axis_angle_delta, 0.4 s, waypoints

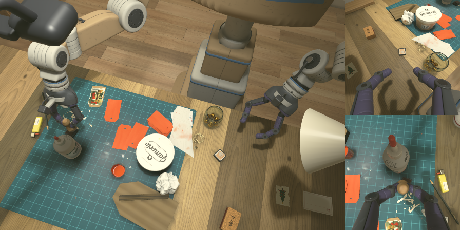R 537 -439 69, 37 2 -93, 7 -100 0, 7, tips 0 -12 145, 0 12 146. L 389 112 106, 50 -36 -79, -57 -82 0, 48, tips 0 32 146, 0 -32 147. Camera 709 -76 716, -42 -8 -90, -29 96 4

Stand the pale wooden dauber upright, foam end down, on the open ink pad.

right position: 0.6 -1.2 -1.5; rotation: -0.05 0.04 1.00 1.3; gripper: 0.0; thumb: 0.0 0.7 -0.3; index: 0.0 -1.1 -0.5
left position: -0.1 0.1 0.0; rotation: 0.50 -0.39 -0.77 0.7; thumb: 0.0 0.0 0.0; index: 0.0 0.0 0.0
